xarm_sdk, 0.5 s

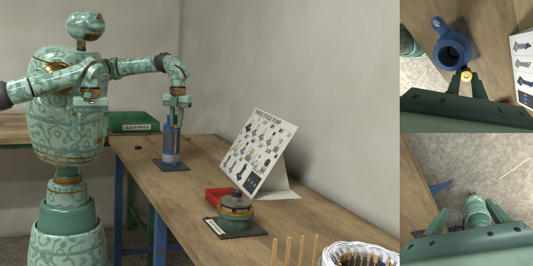R 293 -430 1067, 0 -1 -100, -86 -50 0, 86. L 495 -28 1045, 0 0 -100, 99 -17 0, 24. Base. Camera 926 -1900 1412, -17 96 -20, 98 18 5
right.set_servo_cartesian([293.2, -430.4, 1067.3, 179.8, -0.4, -59.7])
right.set_gripper_position(665)
left.set_servo_cartesian([495.4, -28.5, 1045.1, -179.7, -0.2, 80.2])
left.set_gripper_position(182)
base.move(0.0, 0.0, 0.0)

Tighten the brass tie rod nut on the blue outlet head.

right.set_servo_cartesian([293.4, -430.7, 1067.1, 179.8, -0.4, -59.7])
left.set_servo_cartesian([495.2, -29.1, 1046.6, -180.2, 0.2, 16.4])
left.set_gripper_position(0)
base.move(0.0, -0.1, 0.0)
